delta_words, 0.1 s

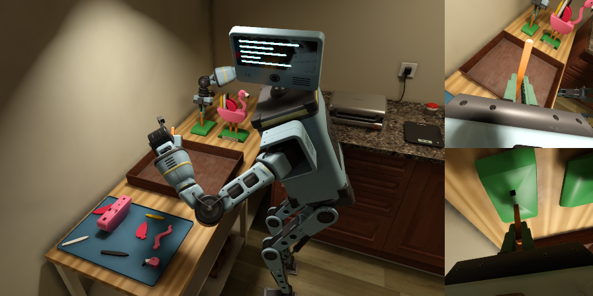R -159 907 1685, -15 94 -31, 90 0 -44, 11. L -234 717 1087, 2 64 77, 100 0 -3, 11. Base. Camera 1010, -2 56 83, 100 3 0

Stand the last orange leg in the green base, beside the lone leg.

R right 1 down 1 away 2 tipaway 1 open 13 L right 0 close 11 B500500500
